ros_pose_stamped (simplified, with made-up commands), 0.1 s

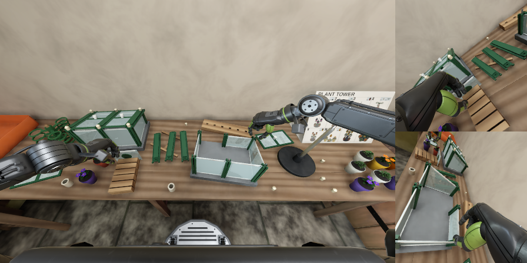R 470 -255 204, 0 1 -100, 53 84 1, 15, tips 15 25 124, 15 67 126, 6 44 74, -10 40 66, -21 39 59. L 373 346 171, 1 0 -100, -100 0 -1, 12, tips 15 -33 124, 24 -61 125, 6 -61 125, -10 -40 66, -21 -39 60. Base. Head 0 49. Camera 101 3 650, 66 0 -75, 0 -100 0
right_pose: {position: {x: 0.4700, y: -0.2552, z: 0.2040}, orientation: {x: -0.278, y: -0.960, z: -0.004, w: 0.003}}
right_gripper: {position: 0.0149}
right_thumb: {thumb_x: 0.0147, thumb_y: 0.0254, thumb_z: 0.1243}
right_index: {index_x: 0.0153, index_y: 0.0671, index_z: 0.1255}
right_middle: {middle_x: 0.0063, middle_y: 0.0436, middle_z: 0.0742}
right_ring: {ring_x: -0.0097, ring_y: 0.0405, ring_z: 0.0658}
right_little: {little_x: -0.0209, little_y: 0.0394, little_z: 0.0595}
left_pose: {position: {x: 0.3732, y: 0.3463, z: 0.1708}, orientation: {x: -0.708, y: 0.706, z: -0.003, w: 0.003}}
left_gripper: {position: 0.0123}
left_thumb: {thumb_x: 0.0151, thumb_y: -0.0334, thumb_z: 0.1241}
left_index: {index_x: 0.0239, index_y: -0.0608, index_z: 0.1254}
left_middle: {middle_x: 0.0063, middle_y: -0.0606, middle_z: 0.1249}
left_ring: {ring_x: -0.0097, ring_y: -0.0402, ring_z: 0.0658}
left_little: {little_x: -0.0214, little_y: -0.0388, little_z: 0.0597}
base: {forward: 0.0000, left: 0.0000, turn_left: 0.000}
head: {pan: -0.001, tilt: 0.851}

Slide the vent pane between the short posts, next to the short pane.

right_pose: {position: {x: 0.4696, y: -0.2554, z: 0.2041}, orientation: {x: -0.278, y: -0.960, z: -0.005, w: 0.002}}
right_gripper: {position: 0.0148}
right_thumb: {thumb_x: 0.0146, thumb_y: 0.0261, thumb_z: 0.1250}
right_index: {index_x: 0.0150, index_y: 0.0675, index_z: 0.1256}
right_middle: {middle_x: 0.0062, middle_y: 0.0433, middle_z: 0.0740}
right_little: {little_x: -0.0206, little_y: 0.0394, little_z: 0.0596}
left_pose: {position: {x: 0.3729, y: 0.3460, z: 0.1712}, orientation: {x: -0.709, y: 0.706, z: -0.003, w: 0.003}}
left_gripper: {position: 0.0125}
left_thumb: {thumb_x: 0.0150, thumb_y: -0.0333, thumb_z: 0.1242}
left_index: {index_x: 0.0240, index_y: -0.0615, index_z: 0.1255}
left_middle: {middle_x: 0.0062, middle_y: -0.0606, middle_z: 0.1250}
left_ring: {ring_x: -0.0098, ring_y: -0.0402, ring_z: 0.0657}
left_little: {little_x: -0.0212, little_y: -0.0387, little_z: 0.0598}
base: {forward: 0.0193, left: 0.0401, turn_left: 0.001}
